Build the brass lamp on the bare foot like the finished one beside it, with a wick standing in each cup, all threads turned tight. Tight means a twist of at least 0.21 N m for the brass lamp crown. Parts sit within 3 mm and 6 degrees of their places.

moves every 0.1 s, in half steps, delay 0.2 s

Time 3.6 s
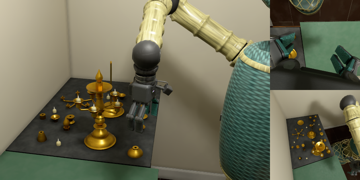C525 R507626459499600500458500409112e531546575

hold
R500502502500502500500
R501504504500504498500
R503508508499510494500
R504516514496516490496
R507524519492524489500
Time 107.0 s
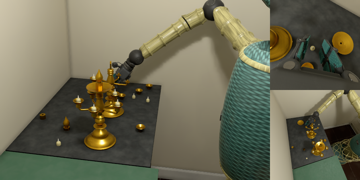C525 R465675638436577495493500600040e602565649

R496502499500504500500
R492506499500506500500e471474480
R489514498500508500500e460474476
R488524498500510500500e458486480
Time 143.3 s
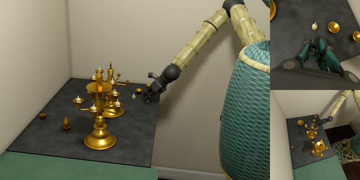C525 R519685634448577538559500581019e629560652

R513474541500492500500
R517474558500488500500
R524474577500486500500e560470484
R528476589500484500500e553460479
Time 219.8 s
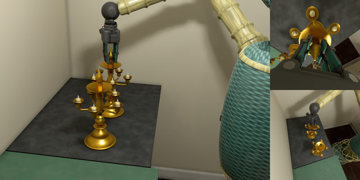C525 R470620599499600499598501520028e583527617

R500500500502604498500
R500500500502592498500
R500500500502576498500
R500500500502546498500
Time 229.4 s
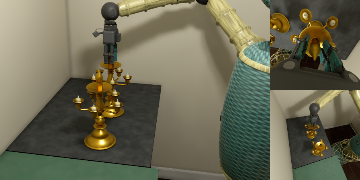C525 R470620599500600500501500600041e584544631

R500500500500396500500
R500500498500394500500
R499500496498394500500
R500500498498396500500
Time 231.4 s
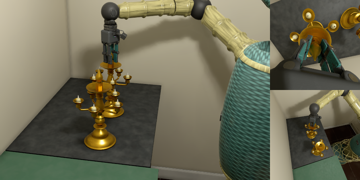C525 R470620599500600500436500423028e582562640

R500500498500576500500
R500500498500594500500
R500500498502602500500
R500500498502604500500
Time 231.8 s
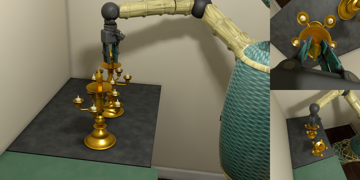C525 R470620599500600500409500458028e583558639

R500500498502604500500
R500500498502604500500
R500500498502606500500
R500500498502606500500
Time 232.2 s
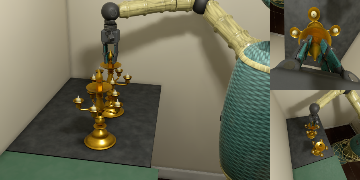C525 R470620599500600500403500526028e583554637

R500500500502604498500
R500500500502604498500
R500500498502604498500
R502500498502604498500
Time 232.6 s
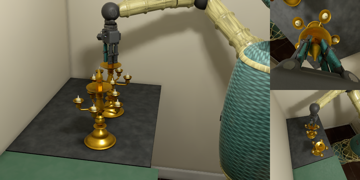C525 R470620599499600500460500591028e584546632

R502500500502604498500
R502500500502604498500
R502500498502606498500
R502500498502604498500
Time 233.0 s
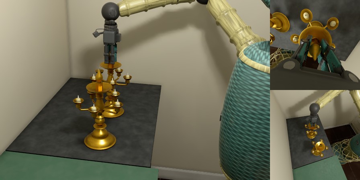C525 R470620599499600500537501593028e584538627

R500500498502604498500
R502500500502604498500
R502500500502604498500
R502500500501606496500
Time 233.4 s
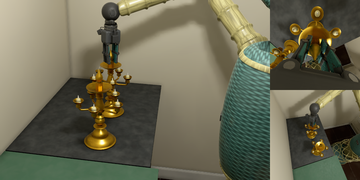C525 R470620599499600500592501539028e584530620

R500500500501606496500
R500500500502602498500
R500500500502584498500
R500500500502562498500
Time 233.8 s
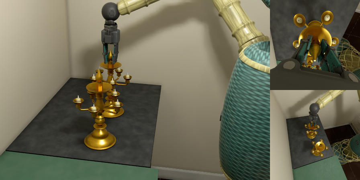C525 R470620599499600500592501461028e582521610

R500500500502542498500
R500500500500528498500
R500500500500514498500
hold
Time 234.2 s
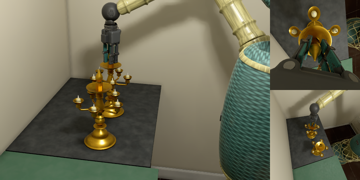C525 R470620599499600500568501427028e581517605

hold
R500500500500510498500
R500500500500518498500
R500500500500520498500
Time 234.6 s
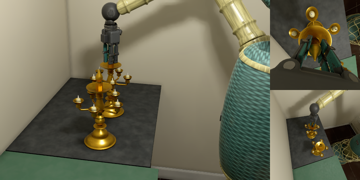C525 R470620599499600500565501424028e581517604

R500500500500518498500
R500500500500514498500
hold
hold
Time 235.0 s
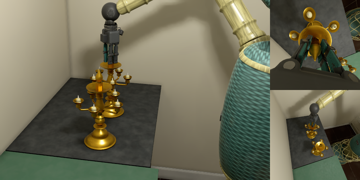C525 R470620599499600500555500417028e580516602

R500500500500502498519
hold
hold
hold
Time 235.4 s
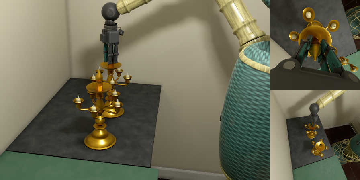C525 R470620599499600500554500416034e580516602

R502498500
R502494500
R500488498
R500476498
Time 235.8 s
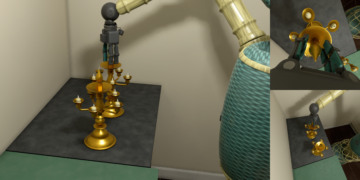C525 R470620599500600500554500416047e580515602

R500464498
R500452500
R502442500
R508434497
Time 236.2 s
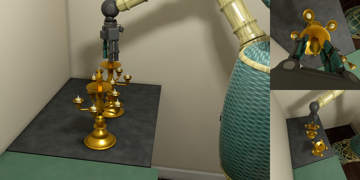C525 R470615599500600500554500416047e581514601

R517434495
R534440495
R547448492
R564460492
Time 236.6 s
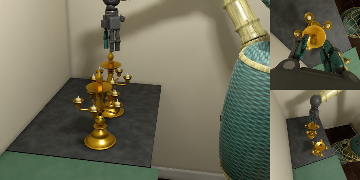C525 R473600599500600500554500416047e589509600

R573472488
R577482488
R575490490
R565496492
